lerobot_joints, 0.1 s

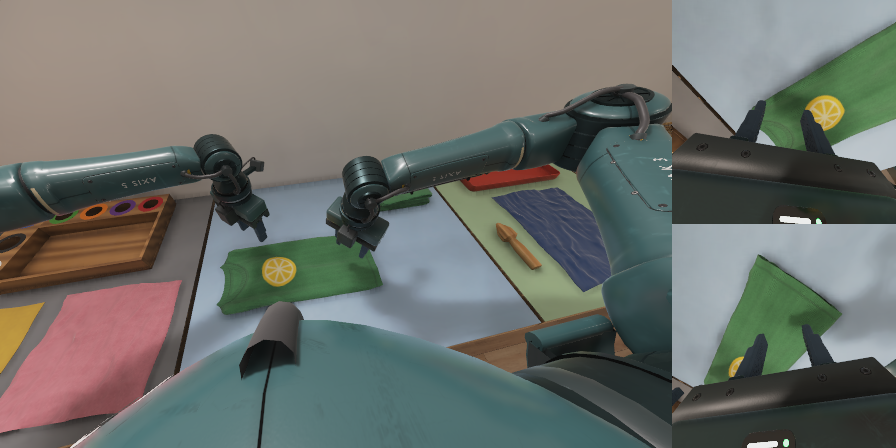R joints 95 37 -107 121 -104 75 -49, 396 -115 96, 18 0 -98, -70 -71 -13, 49. L joints 89 30 -98 95 -96 79 21, 491 106 95, 9 0 -100, -70 -71 -6, 50. Torso joints 382. Base. Head -12 48. Camera 106 -17 508, 65 -14 -74, -21 -98 0
{"right_j1.pos": 95.2, "right_j2.pos": 37.2, "right_j3.pos": -107.0, "right_j4.pos": 121.2, "right_j5.pos": -104.3, "right_j6.pos": 75.2, "right_j7.pos": -48.6, "right_grip.pos": 45, "left_j1.pos": 89.0, "left_j2.pos": 29.9, "left_j3.pos": -98.5, "left_j4.pos": 94.5, "left_j5.pos": -96.1, "left_j6.pos": 78.9, "left_j7.pos": 20.7, "left_grip.pos": 45, "t1.pos": 381.6, "forward.pos": 0.0, "left.pos": 0.0, "turn_left.pos": 0.0, "pan.pos": -12.1, "tilt.pos": 48.1}

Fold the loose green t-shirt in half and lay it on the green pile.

{"right_j1.pos": 95.1, "right_j2.pos": 33.8, "right_j3.pos": -107.7, "right_j4.pos": 122.9, "right_j5.pos": -106.9, "right_j6.pos": 75.5, "right_j7.pos": -50.8, "right_grip.pos": 45, "left_j1.pos": 88.5, "left_j2.pos": 28.3, "left_j3.pos": -98.4, "left_j4.pos": 95.5, "left_j5.pos": -98.7, "left_j6.pos": 78.3, "left_j7.pos": 31.9, "left_grip.pos": 45, "t1.pos": 381.6, "forward.pos": -0.1, "left.pos": 0.1, "turn_left.pos": 0.0, "pan.pos": -12.1, "tilt.pos": 48.0}
